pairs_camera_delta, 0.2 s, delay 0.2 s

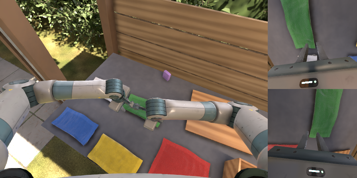R 108 176 724, 11 40 91, 48 -82 30, 34. L -51 102 779, 12 40 91, -48 82 -30, 35. Base. Head 0 54. Camera 756, 0 -58 -81

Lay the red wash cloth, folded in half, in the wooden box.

R: position x=+1 y=-6 z=-7 rotation rx=+0.0 ry=+0.1 rz=+0.0 | L: position x=+0 y=-5 z=-7 | base forward=+0 left=+0 turn_left=+0.0 | head pan=-0.1 tilt=+0.0
